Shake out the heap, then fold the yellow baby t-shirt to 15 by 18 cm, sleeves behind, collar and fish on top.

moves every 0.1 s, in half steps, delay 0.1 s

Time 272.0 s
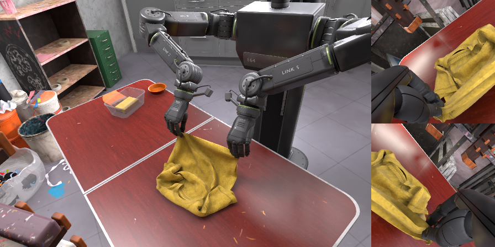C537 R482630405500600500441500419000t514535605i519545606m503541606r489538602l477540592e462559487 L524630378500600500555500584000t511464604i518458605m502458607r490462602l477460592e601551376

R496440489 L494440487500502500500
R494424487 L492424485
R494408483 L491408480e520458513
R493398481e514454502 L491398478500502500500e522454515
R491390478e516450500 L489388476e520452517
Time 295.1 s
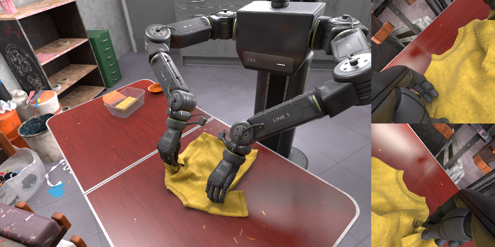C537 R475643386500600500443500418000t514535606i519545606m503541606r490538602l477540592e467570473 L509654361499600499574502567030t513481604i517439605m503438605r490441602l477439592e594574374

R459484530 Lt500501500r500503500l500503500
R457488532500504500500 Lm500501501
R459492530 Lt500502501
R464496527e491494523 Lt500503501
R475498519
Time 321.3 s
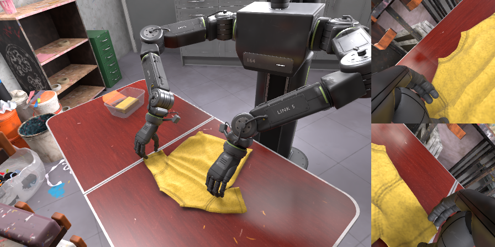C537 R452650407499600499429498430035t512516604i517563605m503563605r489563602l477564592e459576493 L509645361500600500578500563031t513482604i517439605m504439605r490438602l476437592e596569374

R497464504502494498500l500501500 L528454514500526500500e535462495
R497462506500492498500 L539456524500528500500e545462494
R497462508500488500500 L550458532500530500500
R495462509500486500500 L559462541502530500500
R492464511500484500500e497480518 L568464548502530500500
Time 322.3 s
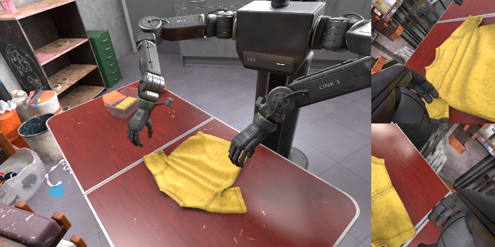C537 R449637410500600500441500420036t512515604i518564605m503563605r489564602l477566592e458569500 L530631375500600499595500531031t513483604i517439605m504438605r490438602l476437592e620557372

R485476518500488500500 L588490565502522500500e589516511
R488478516500490500500 L580494560502520500500e583522512
R490482515500490500500 L571496553500518500500
L549498537
hold
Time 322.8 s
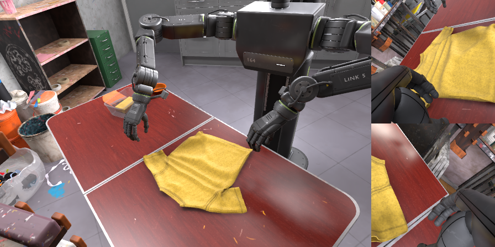C537 R446633413500600500447500415036t512515604i518564605m503563605r489564602l477566592e457568505 L546629386499600499599501517031t513483604i517439605m504438605r490438602l476437592e637559373

R499498504
hold
hold
hold
R504500499500502500500t500502500i500499500r500499500l500499500 L490498513500496500500i500499500r500503500l501502500
R507502497500506500500t501507500i500496500m500498500 L478500523500492500500t500492499i500503500m500502500
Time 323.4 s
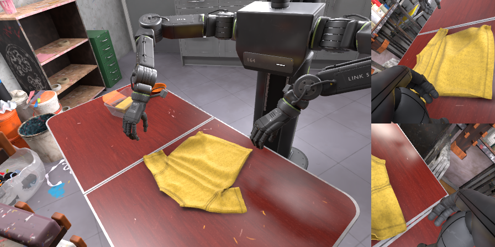C537 R445633413500600500448500415036t512515604i518564605m503563605r489564602l477566592e457568506 L548629388500600500599500515031t513483604i517439605m504438605r490438602l476437592e640560374

R507506493500508502500t500502500i500499500m501500500 L462500537502488500500t500498500i500501500r500501500
R509508491500512502500t500507500i500497500m500498500 L453500544500484500500t500494500i500502500r500501500l500501500
R512510490500514502500t500497500i500501500m500500501e501500476 L444500552500482500500t501485496i500508498m500505499
R514510490498514500500e502500474 L439500558500478500500t500499500i500501500m500501500
R514512488498516500500 L432502563500476500500t500505501
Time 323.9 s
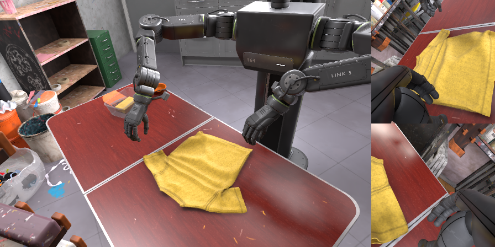C537 R447634412499600500443500418028t513521604i518561605m503562605r489563602l477565592e458568504 L541630394501600500597499523021t513475604i517442605m504441605r490441602l477439592e630560372

R514512488498516502500 L430504567502476502500e381508499
R516514486500518502500 L425506568502474502500e376510506
R516514486500518502500m500500499 L425506570500474502500e370512515
R518514486500518500500 L423506570500472502500e369512523
R516514486498520500500 L425508570500474502500
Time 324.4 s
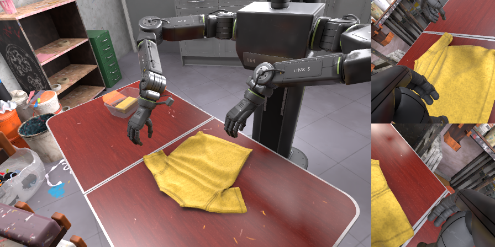C537 R449637409499600499435499424034t513516604i518562605m503562606r489563602l477565592e458569499 L528630406501600501592499539025t513480604i517441605m504441605r490441602l477439592e607562372

R516514486498518502500 L427514568500474502500e375512540
R516512484498518502500 L430522567500474502500e375502553
R516512486500518502500 L434530561500474500500e385504556
R516512486500516502500 L437536558500476500500
R516510488500516500500 L444538552500478502500e414542550
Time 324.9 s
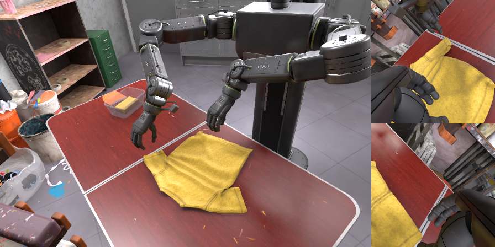C537 R452640407498600499426498433034t513516604i518562605m503562605r489563602l477565592e459571494 L513634419501600501584499554026t513480604i517441605m504441605r490441602l477439592e583563380

R516510488500514500500 L451538547500480502500e429552544
R514508490500512500500 L458536540500482502500e442548540
R511508492500510502500 L465532535500486502500
L476522525
hold
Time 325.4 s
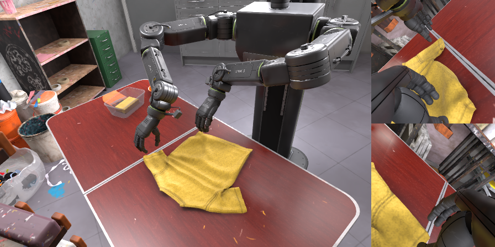C537 R454642404498600499420498440034t513516604i518562605m503562605r489563602l477565592e460572489 L503641428501600501576499565026t513480604i517441605m504441605r490441602l477439592e569571389

R504498499500502500500
hold
R502498500
hold
L500500500
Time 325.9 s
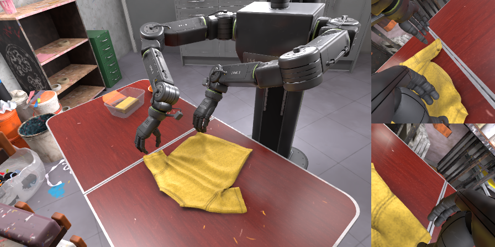C537 R454643404498600499419498442034t513516604i518562605m503562605r489563602l477565592e460572488 L502643429500600501575500566026t513480604i517441605m504441605r490441602l477439592e566572391

R502504500 L495502503
R504510501 L489506504500498500500e493522505
R504518501e503504492 L483512508e490536511
R504524501 L479518507498498502500e490544511
R504528501498500502500 L481524505e490546513
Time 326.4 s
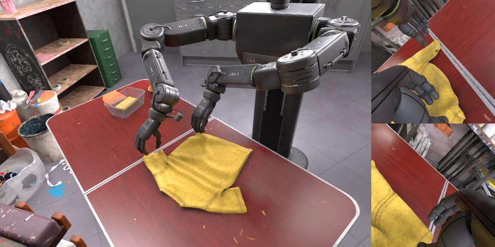C537 R454645404498600499419498442034t513516604i518562605m503562605r489563602l477565592e460573488 L500644430500600501574499567026t513480604i517441605m504441605r490441602l477439592e566575391

R504532501 L487528506e495544509
R504534503 L493532503e499544506
R502530500 L498532502e504544503
R504526501 L500530500e506540501
R504522501 L502526500e506540503
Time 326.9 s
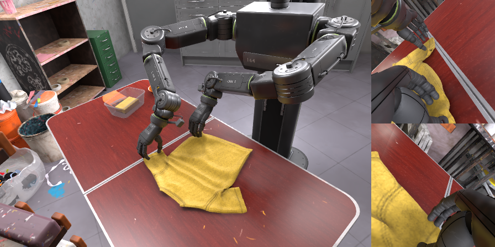C537 R454651404497600498419497442034t513516604i518562605m503563605r489563602l477565592e461575487 L497650431500600500574500567026t513480604i517441605m504441605r490441602l477439592e565583393

R504514501
hold
hold
hold
L502500500
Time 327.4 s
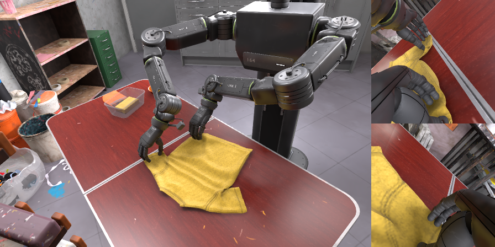C537 R455653404497600498419497442034t513516604i518562605m503563605r489563602l477565592e461577486 L497653431499600500574501567026t513480604i517441605m504441605r490441602l477439592e565588393

hold
L502500500
R502500500 L502502500
R502502500 L502504500
R502506500 L502504500
R502506500 L502506500
R502506500
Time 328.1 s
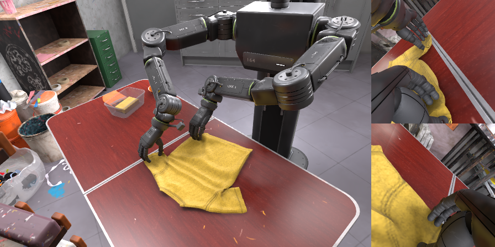C537 R455654404497600498419497442034t513516604i518562605m503563605r489563602l477565592e461577486 L497653431499600500574501567026t513480604i517441605m504441605r490441602l477439592e565588393

R502506500 L502506500
Rt500500501
L502504500
Rt500499501
hold
R500504500 Lt499501500
Lm499500501
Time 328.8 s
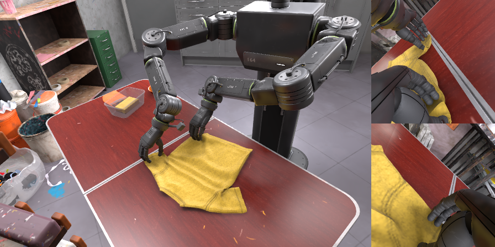C537 R455654404498600498419497442033t512516604i518562605m503563605r489563602l477565592e461578486 L497654431499600500574501567025t513479604i517441605m504441605r490441602l477439592e565589394

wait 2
Rt501499500
Rt501505500i500496500m500496500r500495500l500495500 Lt500496500i500504500m500505500r500504500l500505500
R502504502502500498500
Ri500496500m500496500r500495500l500495500 Lm501505500r500504500l500505500
Rt500505500i500496500m500496500r500495500l500495500 Lt500496500i501504500m501505500r500504500l500505500
R500504500t500504500i500496500m500496500r500495500l500495500 Lm500505500r500504500l500505500
